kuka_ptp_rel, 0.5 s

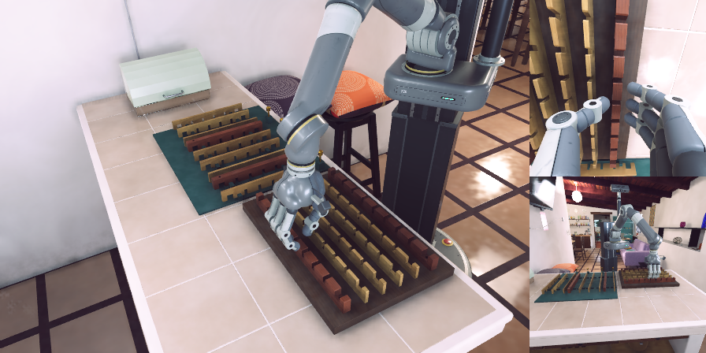R joints 18 52 15 80 -32 56 20, 712 -110 92, 4 -3 -100, 84 -54 5, 26, tips 0 -26 176, 30 24 178, 0 24 178, -30 24 178. Torso joints 862. Base. Camera 1379 244 794, -68 -45 -58, -51 86 -6

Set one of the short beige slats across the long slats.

PTP_REL {A1 0.04, A2 -0.63, A3 0.04, A4 0.11, A5 0.05, A6 0.57, A7 -0.32}
GRIP(36.9)
SET_thumb({thumb_x 0.0, thumb_y -11.5, thumb_z 3.6})
SET_index({index_x 0.0, index_y 15.9, index_z 3.6})
SET_middle({middle_x 0.0, middle_y 11.7, middle_z 3.1})
SET_ring({ring_x 0.0, ring_y 15.2, ring_z 3.1})
